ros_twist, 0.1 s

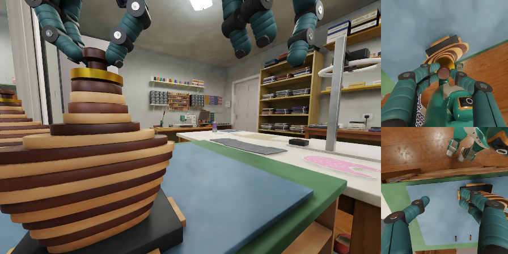R 333 -90 1106, 0 1 -100, -45 89 1, 58, tips 0 -38 145, 12 37 146, -12 37 147. L 345 104 1103, 0 1 -100, 1 -100 -1, 17, tips 0 17 145, 12 -16 146, -12 -17 146. Base. Head 0 5. Camera 195 0 1032, 100 0 -9, 0 -100 0

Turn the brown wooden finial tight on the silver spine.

right_twist: {linear: {x: 0.000, y: 0.000, z: 0.000}, angular: {x: 0.00, y: 0.00, z: 0.00}}
right_gripper: {position: 0.058}
right_thumb: {thumb_x: 0.000, thumb_y: 0.000, thumb_z: 0.000}
right_index: {index_x: 0.000, index_y: 0.000, index_z: 0.000}
right_middle: {middle_x: 0.000, middle_y: 0.000, middle_z: 0.000}
left_twist: {linear: {x: -0.006, y: -0.002, z: -0.001}, angular: {x: 0.00, y: 0.08, z: -2.05}}
left_gripper: {position: 0.002}
left_thumb: {thumb_x: 0.000, thumb_y: 0.000, thumb_z: 0.000}
left_index: {index_x: 0.000, index_y: 0.000, index_z: 0.000}
left_middle: {middle_x: 0.000, middle_y: 0.000, middle_z: 0.000}
cmd_vel: {linear: {x: 0.000, y: 0.000}, angular: {z: 0.00}}
head: {pan: 0.00, tilt: 0.00}
